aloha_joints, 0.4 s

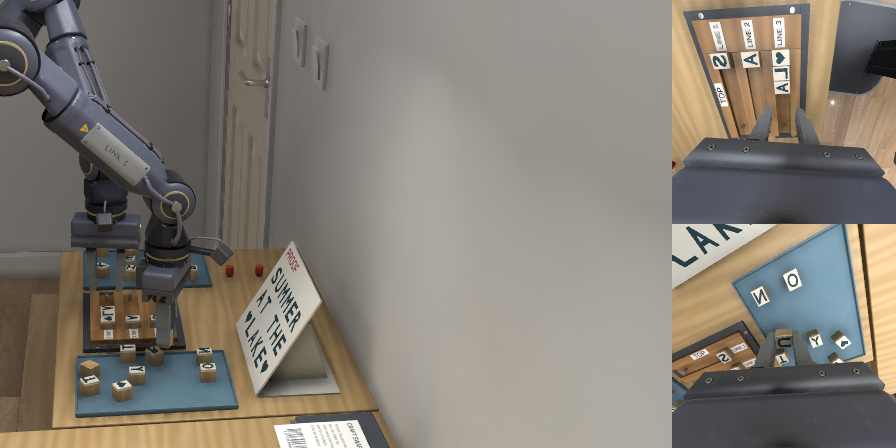R joints -31 54 -22 87 -3 47 29, 513 -63 68, 0 0 -100, -17 -98 0, 23. L joints -4 38 13 117 -44 41 -36, 393 118 64, 0 0 -100, -100 -4 0, 33. Torso joints 498. Base. Camera 644 -1494 796, 8 93 -35, 100 -6 8
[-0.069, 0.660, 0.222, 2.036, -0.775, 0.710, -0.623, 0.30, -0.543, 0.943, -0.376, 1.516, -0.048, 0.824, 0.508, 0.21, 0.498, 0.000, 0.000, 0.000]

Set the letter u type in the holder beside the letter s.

[0.173, 0.552, 0.270, 2.122, -0.831, 0.689, -1.091, 0.30, -0.525, 0.975, -0.148, 1.466, -0.253, 0.868, -0.064, 0.00, 0.498, 0.000, 0.000, 0.000]
